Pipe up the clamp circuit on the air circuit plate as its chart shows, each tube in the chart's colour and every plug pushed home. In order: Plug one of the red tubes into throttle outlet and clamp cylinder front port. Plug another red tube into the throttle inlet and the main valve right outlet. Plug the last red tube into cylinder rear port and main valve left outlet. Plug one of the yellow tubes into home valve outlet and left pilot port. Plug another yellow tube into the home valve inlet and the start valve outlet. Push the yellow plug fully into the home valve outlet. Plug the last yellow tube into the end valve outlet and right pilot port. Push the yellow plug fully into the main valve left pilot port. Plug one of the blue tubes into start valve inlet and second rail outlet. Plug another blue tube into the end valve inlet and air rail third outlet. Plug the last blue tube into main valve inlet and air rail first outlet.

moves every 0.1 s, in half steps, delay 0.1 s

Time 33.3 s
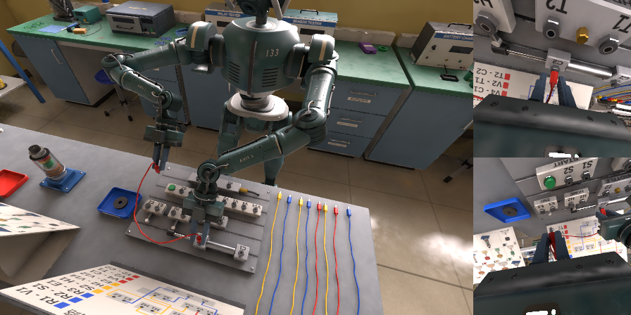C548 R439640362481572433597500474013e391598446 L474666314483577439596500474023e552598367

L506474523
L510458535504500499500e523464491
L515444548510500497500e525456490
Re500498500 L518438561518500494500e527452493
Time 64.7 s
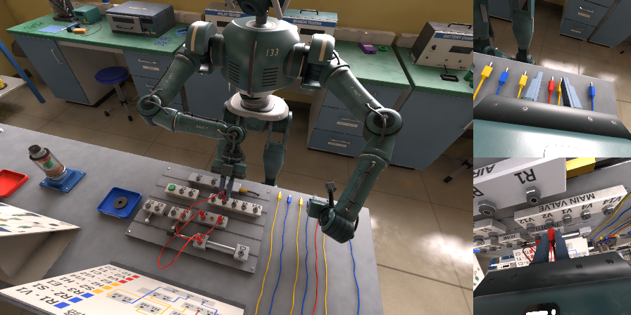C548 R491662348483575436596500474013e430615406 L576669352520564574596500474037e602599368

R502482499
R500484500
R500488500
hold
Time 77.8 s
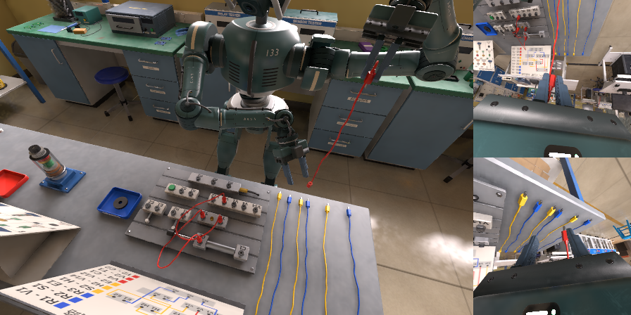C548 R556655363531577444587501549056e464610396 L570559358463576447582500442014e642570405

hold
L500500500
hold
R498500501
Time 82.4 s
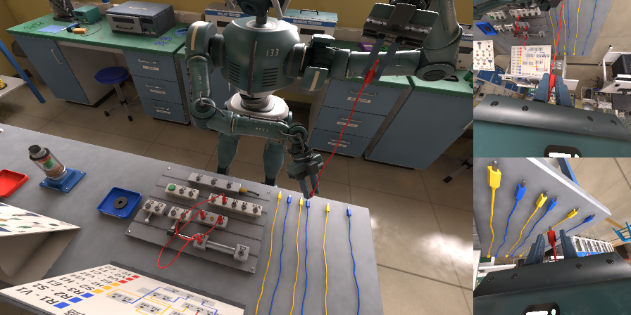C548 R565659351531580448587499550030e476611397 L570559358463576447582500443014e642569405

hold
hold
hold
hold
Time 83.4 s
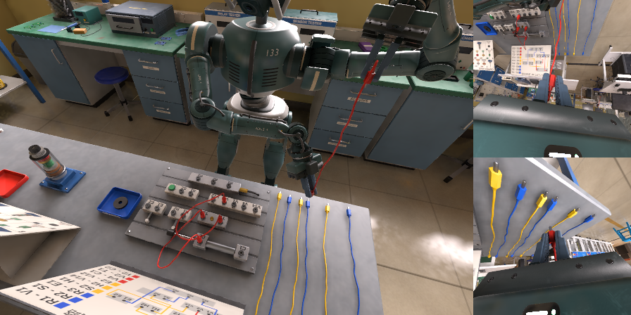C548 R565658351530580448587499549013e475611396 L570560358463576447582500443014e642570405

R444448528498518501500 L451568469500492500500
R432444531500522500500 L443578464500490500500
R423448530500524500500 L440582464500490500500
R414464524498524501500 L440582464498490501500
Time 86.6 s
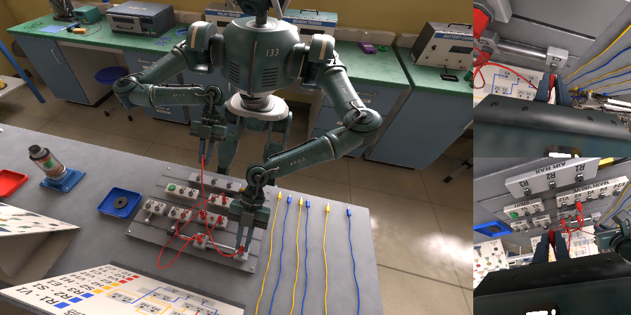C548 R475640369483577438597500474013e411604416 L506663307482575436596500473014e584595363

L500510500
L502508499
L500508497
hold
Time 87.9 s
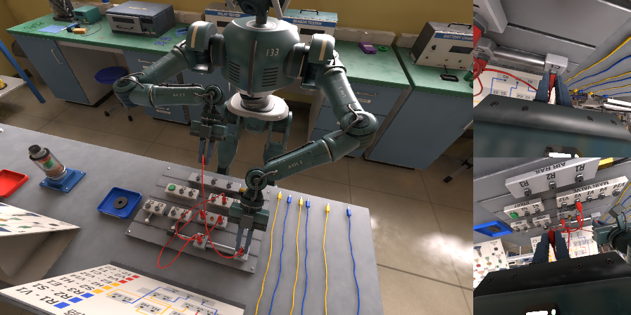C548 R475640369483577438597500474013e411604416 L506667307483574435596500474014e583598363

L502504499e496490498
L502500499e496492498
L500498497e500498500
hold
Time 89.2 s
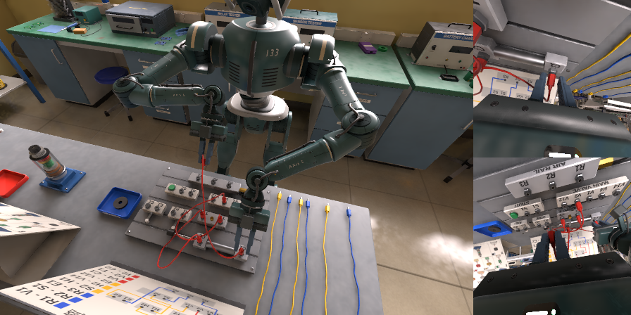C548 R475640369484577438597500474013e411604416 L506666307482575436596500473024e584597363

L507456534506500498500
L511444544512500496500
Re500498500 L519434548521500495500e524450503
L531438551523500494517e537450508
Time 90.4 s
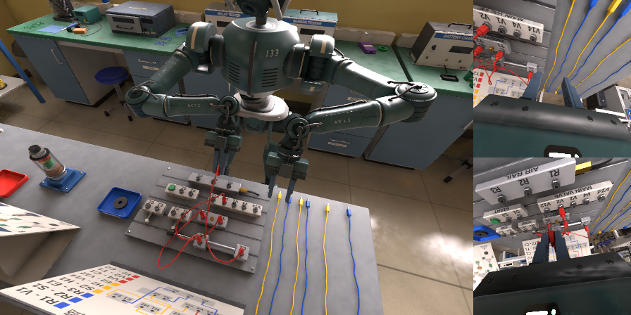C548 R489645360483577439597500474013e425607406 L535643339487588454596500474041e616581374

R583532451e586516469 L579490559508500497500
R565536454e567514480 L578488558512500496500
R538540456 L574490556517500496500
R513536464 L561492548518500494500
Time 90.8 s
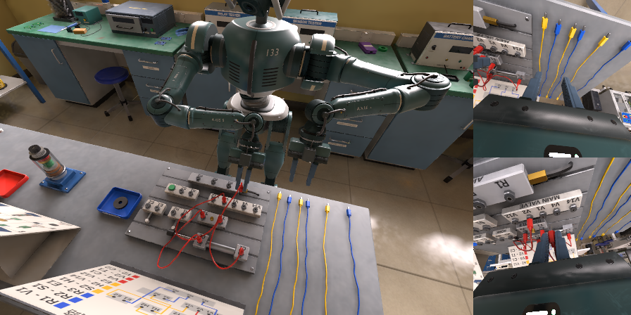C548 R507653349483577439596501474013e443610399 L553641352489591460596500474041e633581388

R501524477 L543494533517500496500
R498516487 L524496520510500497500
hold
L503500500
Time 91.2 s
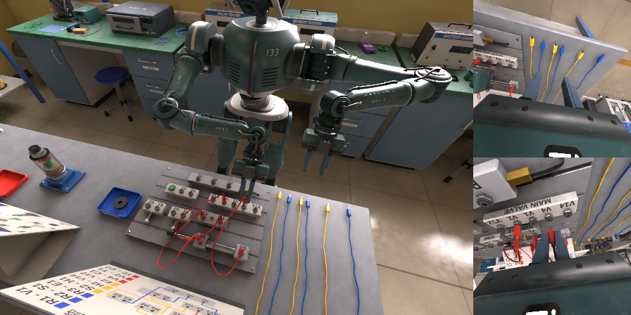C548 R508659344483577438597500474013e446613399 L563639359491595470596501473041e640583398

hold
hold
hold
R500504500498500501500
R500508500
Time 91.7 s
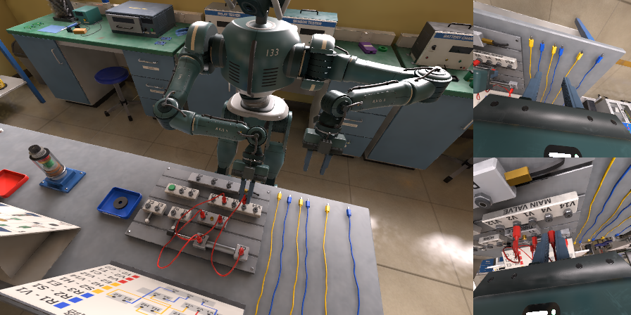C548 R508659343484577438597500474013e446613399 L563639360491595470596500474041e640583398

R500514500497500500500
R500516500497500500500
R498514501
R500512500
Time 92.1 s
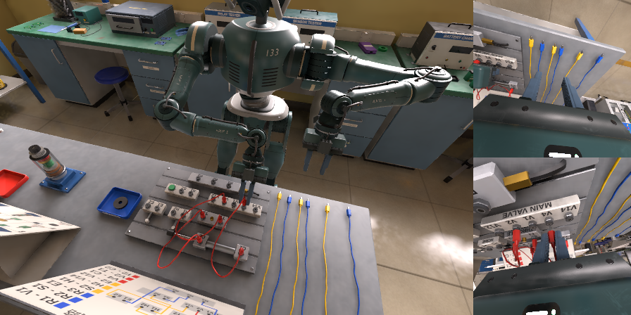C548 R508662343483576437597500474013e446614399 L563639360491595470596500474041e640583398

R500510500
R500510500
hold
hold
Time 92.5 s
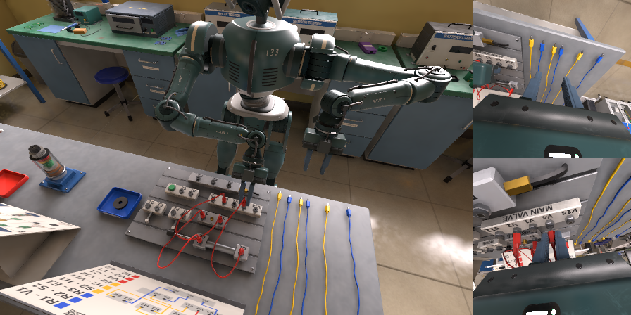C548 R508663344483575437597500474013e446615400 L563639360491595470596500474041e640583398

hold
R499508498
R499512498
R499518498
R500522500
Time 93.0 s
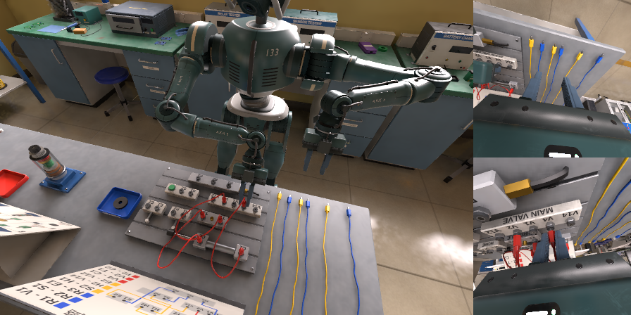C548 R508664344483575437597500474013e446616400 L563639360491595470596500474041e640583398

R500524500
R500526500
R500514500
R499508498
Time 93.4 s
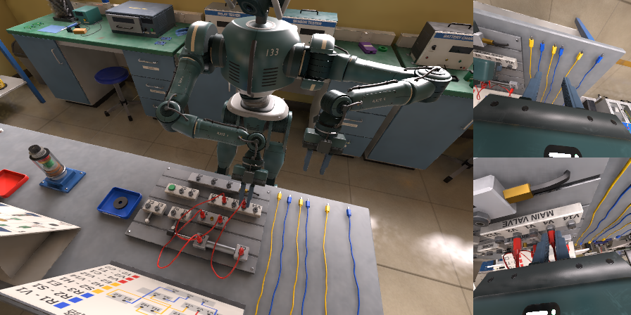C548 R508665344483575436597500474013e447617400 L563639360491595470596500474041e640583398

R499504498
R500500497e500492497
R500498497
hold
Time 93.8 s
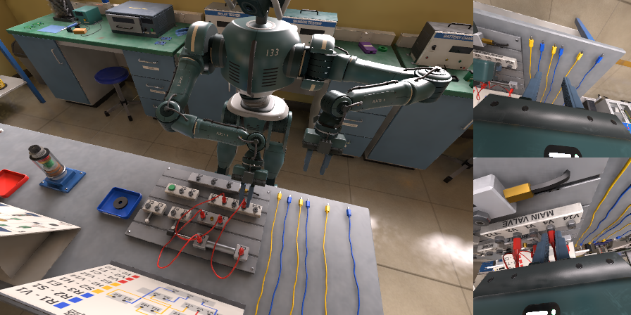C548 R508665344483576437597500474013e446616400 L563639360491595470596500474041e640583398

hold
R499498498498500501510
hold
hold
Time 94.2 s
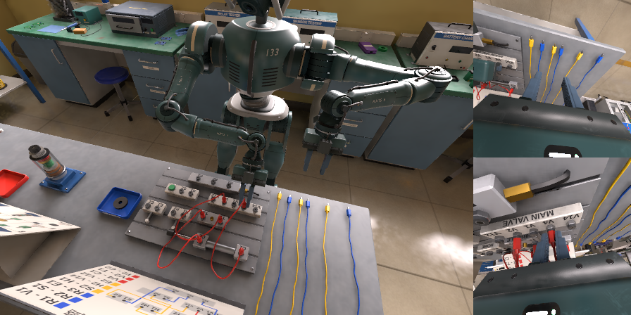C548 R508665344483576437597500474019e447616400 L563639360491595470596500474041e640583398

hold
R501496502 L497502500503500498496
R503490508 L494506502508500497500
R506478518502500499500 L488514501517500496500
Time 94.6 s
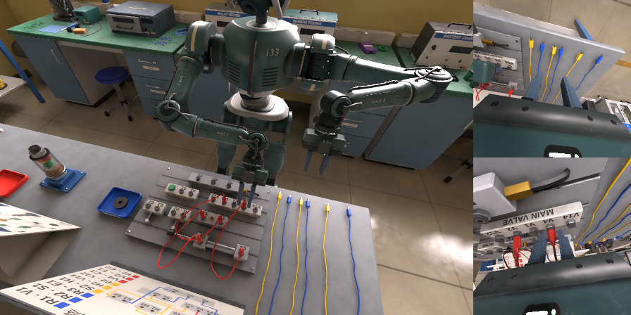C548 R508665344483575437597500474023e447616400 L563639360492596472596500474037e640583397

R509464530503500498500 L484520502527500493500
R508452539508500497500 L481522504533500491500
R508442546517500496500e497474492 L476524505535500490500e453488450
R503442552519496496517 L476524505535500490500e451490451
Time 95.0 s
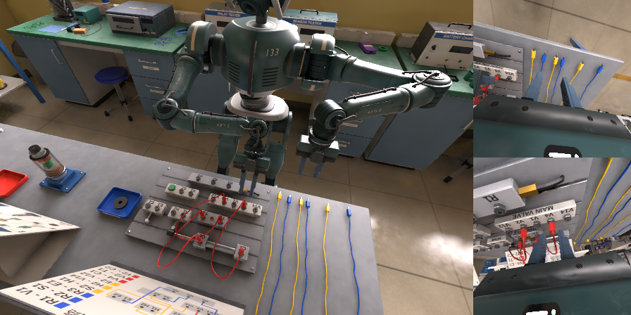C548 R510656351484579440597499474023e446614399 L559644360498600493597500474037e633581389

R489446557518488497500 L478522503535500490500
R470456561516482498500 L478522503536500492500
R453466565512474499500 L476522505536500492500
R444474566507470500500 L476522505535500490500
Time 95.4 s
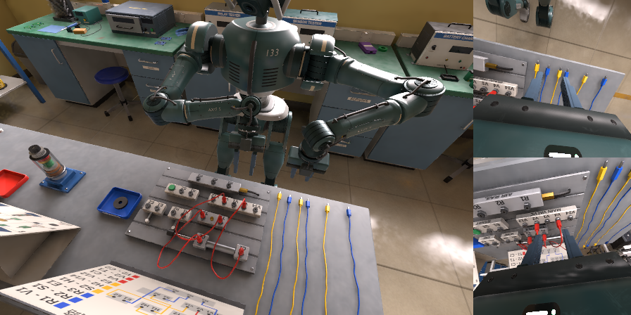C548 R506644364492586449599500485040e439609400 L554649361505598520597500474037e622581378

R442478563507470500500 L477520502535500490500
R454482552507476500500e431484537 L477520502536500492500
R468488538506484501500 L477520502536500492500
R482494520503490500500 L480520502535502490500
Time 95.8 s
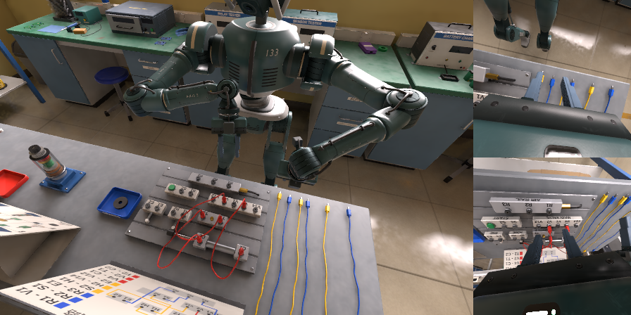C548 R495639377503588452600500505040e422606408 L548653362512588546597500474037e609585370

R493498507 L477520502535502490500
L477520502535500490500
L481524501531500492500e439532487
L486534500523500494500
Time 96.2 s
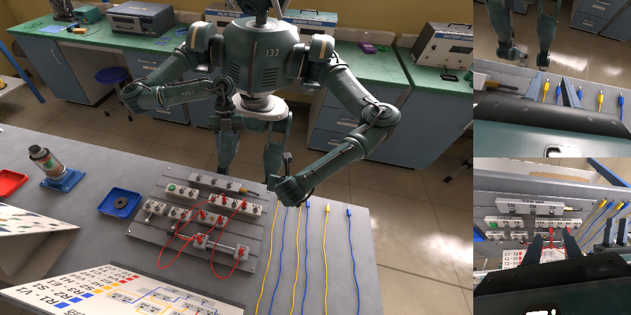C548 R494639379504588453600500508040e418605410 L543658362518571568597500474037e595592365

L490546500512500496500
L496548501506500498500
L500538500
L502522499
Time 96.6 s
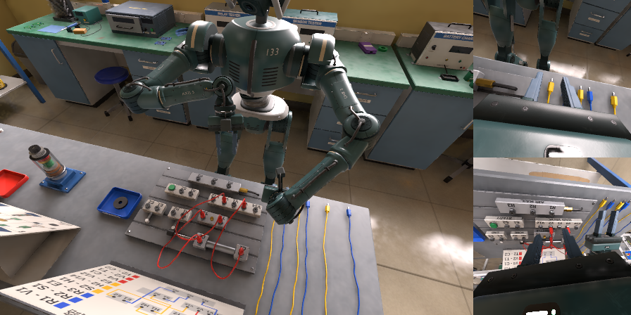C548 R494639379504588453600500508040e418605410 L542667363520564574597500474037e586600364

hold
L500502500
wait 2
L500504500500500500487
L502512499500502500500
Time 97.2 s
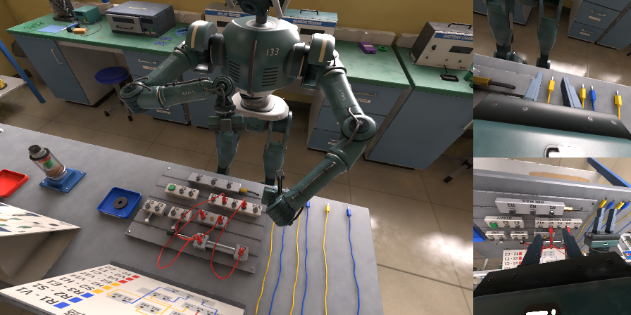C548 R494639379504588453600500508040e418605410 L542669363520564574596500474037e585602364

L504522499
L504528499500504500500
L502528499
L502524499
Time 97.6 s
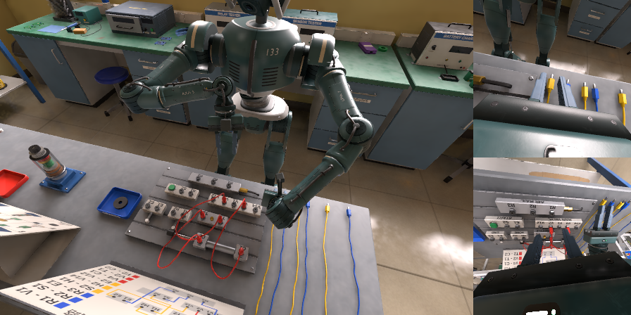C548 R494639379504588453600500508040e418605410 L543673362521564574596500472024e584604365

L502518499
L500510500
hold
L500502500
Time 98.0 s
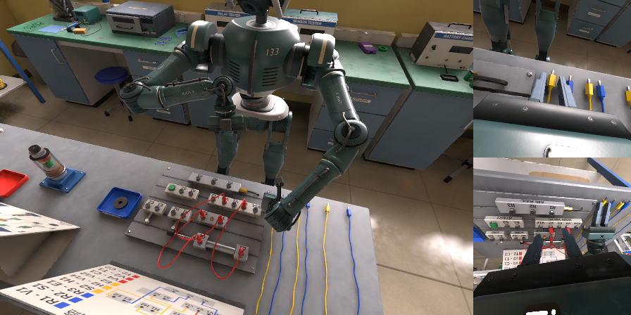C548 R494639379504588453600500508040e418605410 L543677362522564574596500472024e582606365

L500500500500500500477
L500500500
hold
hold
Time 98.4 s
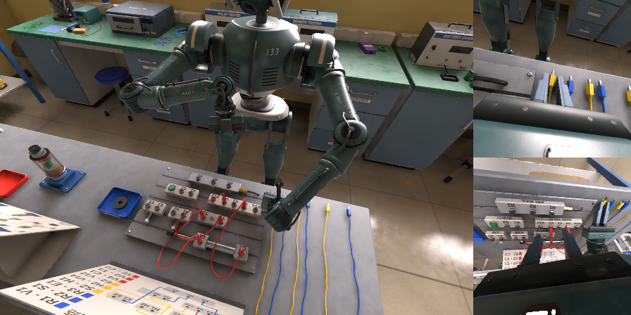C548 R494639379504588453600500508040e418605410 L543677362522564574596500471015e582607365

hold
hold
L500488500
L500472500497502500500e512476496
L503454500492502503500e527458493
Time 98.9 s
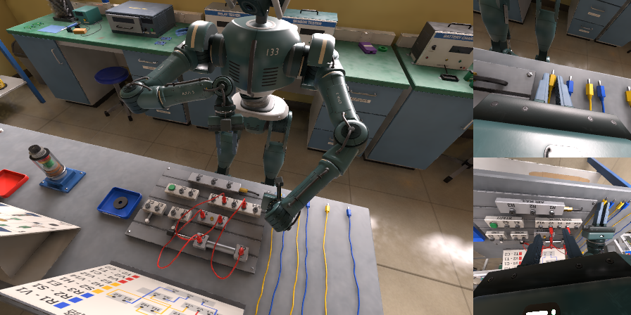C548 R494639379504588453600500508040e418605410 L543677362522564574596500471014e582606365

L505440504487502506500
L508436504480504509500
R500500500 L510436503473504514500
L511436505470504516500
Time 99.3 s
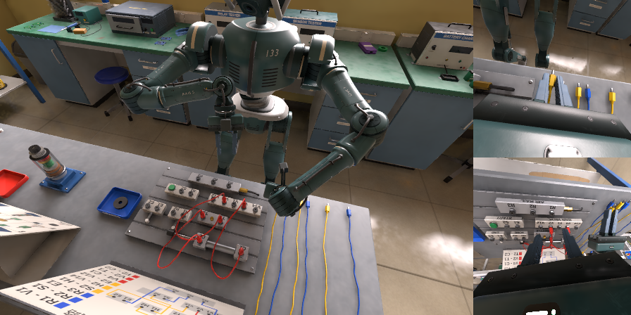C548 R494639379504588453600500508040e418605410 L544665363521573566595501469014e592596364

L511438505469506515500
L510436503469506515500e559448524
L511436502469506515500
L511436502469506515500
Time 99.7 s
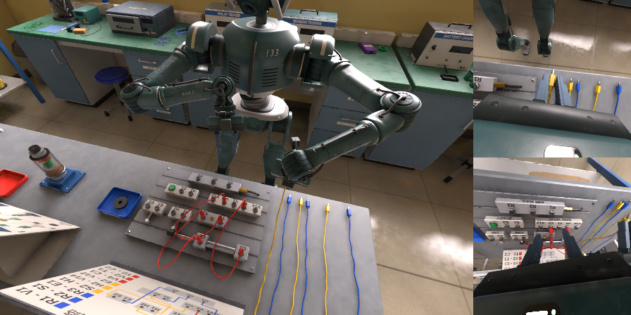C548 R493639379504588453600500508040e418606410 L546650363513588545593505464014e606584369

L510436503469506515500
L510436503467506516500
L510434503467506516500
L510434503469504515500
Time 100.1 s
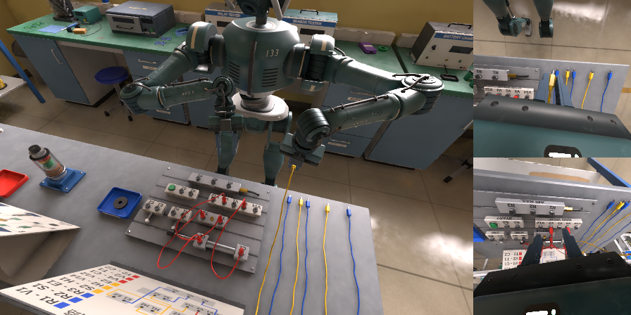C548 R493639379504588453600500508040e418605410 L548636364503598521591506458014e619577376

L510434503469504515500
L511434502469506515500e542482542
L511432502469506515500e539486541
L510432503469506515500e536492541
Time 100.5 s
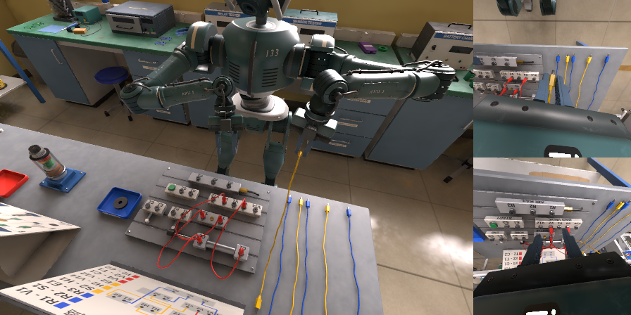C548 R493639379504588453600500508040e418605410 L551621364491600496588506453014e628573385

L508432501469506515500e533494540
L506428501469506515500
L504426499469506515500
L500424497469506515500
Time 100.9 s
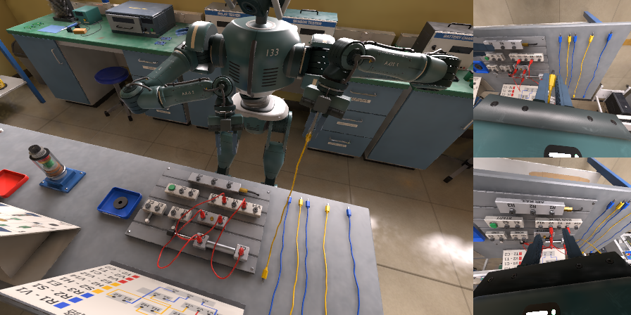C548 R493639379504588453600500508040e418605410 L552605364479594473585504448014e636571394

R502500499500498500516 L497426495473506514500
R512504496498496501500 L497434495478504511500
R527510493497492500500 L498444497484502509500
R551520489493486497500 L500452497489502505500
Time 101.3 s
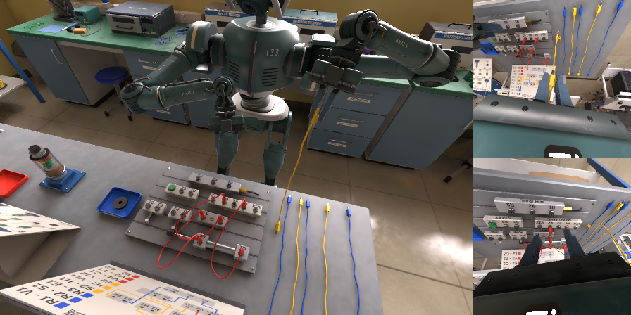C548 R494639378504588453600500509050e419605410 L552588364468584455583501444014e639571399

R569528483490480497500 L500456497492502503500
R582530481489476495500 L499456498492502503500
R588532479488476496500 L499456498493502505500
R588534479488476496500e554516479 L500452500495500503500e494480502
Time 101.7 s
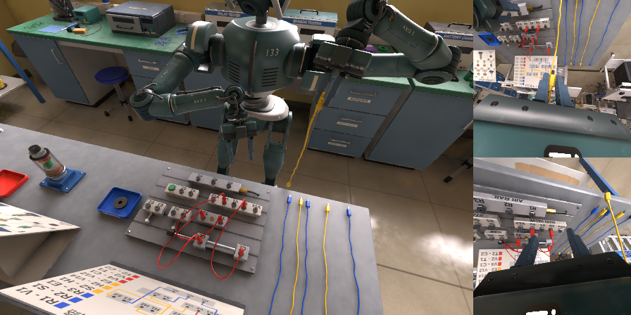C548 R509645375513585449597499524056e428610405 L552578363465579450582500443014e638569399

R588534479488474496500 L500446500497500502500e490472500
R584530480488474496500 L498440501497500502500
R576528483489478495500 L500440500
R558520488492484496500 L500454500
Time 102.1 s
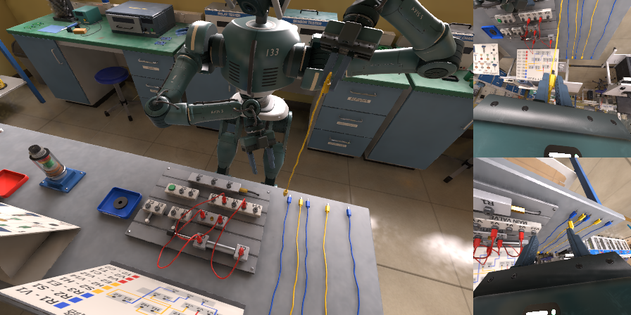C548 R528652370525579445591500542056e440613401 L552566363463577448582500442014e636563398

R537512493495488496500 L500472500
R517506496 L500486500
hold
hold
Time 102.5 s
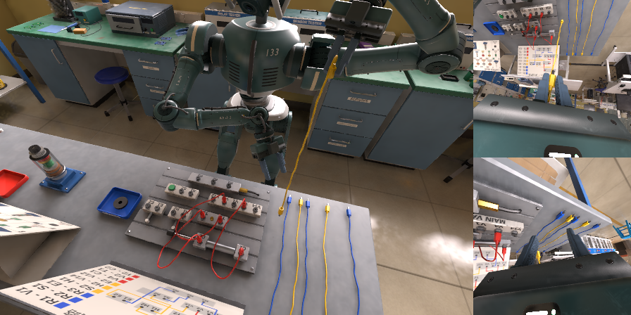C548 R537655368532577444587500549056e445616400 L552559363463576447582500442014e634560397

hold
hold
hold
hold
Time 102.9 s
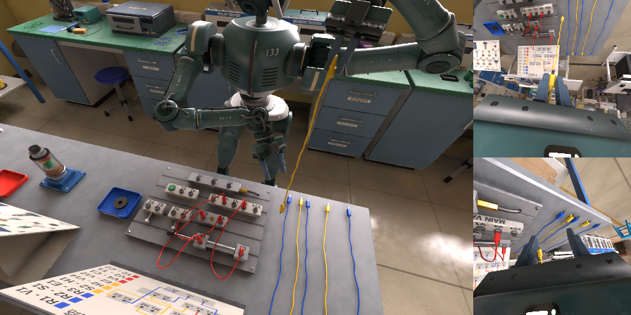C548 R537655368532576444587500550056e445616400 L552559363463576447582500443014e634560397

hold
hold
hold
hold
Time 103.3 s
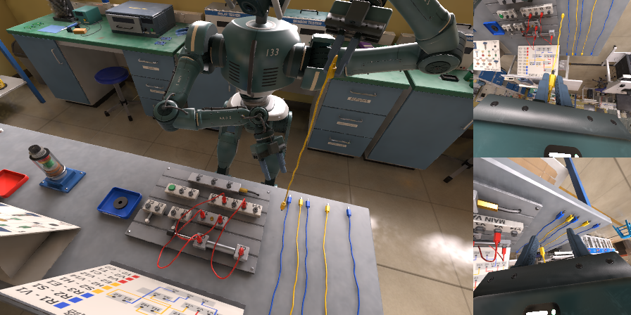C548 R537655368532576444587500550056e445616400 L552559363463576447582500443014e634560397

hold
hold
hold
hold
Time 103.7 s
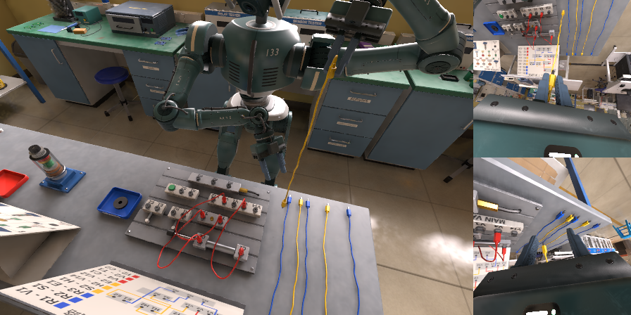C548 R537655368532576444587500549056e445616400 L552559363463576447582500443014e634560397

hold
hold
hold
hold
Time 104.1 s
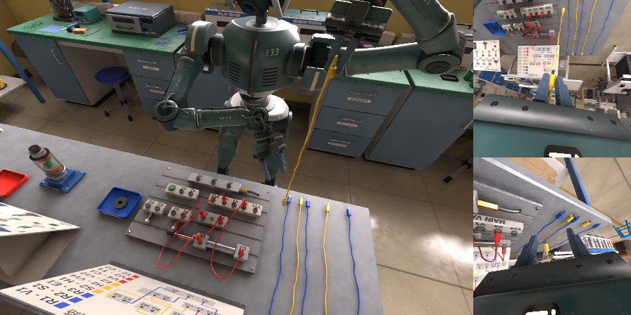C548 R537655368532576444587500549056e445616400 L552559363463576447582500443014e634560397

hold
hold
hold
hold
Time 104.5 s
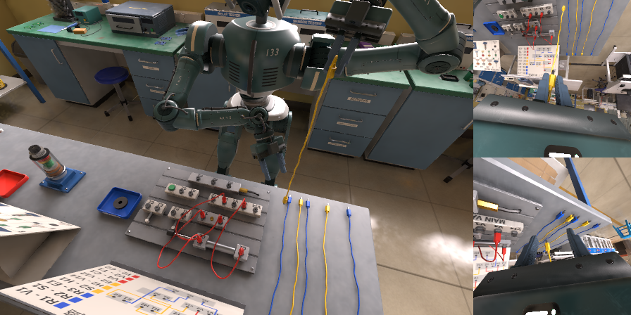C548 R537655368532576444587500549056e445616400 L552559363463576447582500443014e634560397

hold
hold
hold
hold
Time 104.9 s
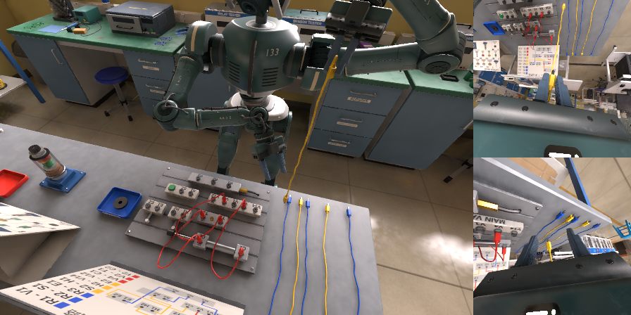C548 R537655368532576444587500549056e445616400 L552559363463576447582500443014e634560397

hold
hold
hold
hold
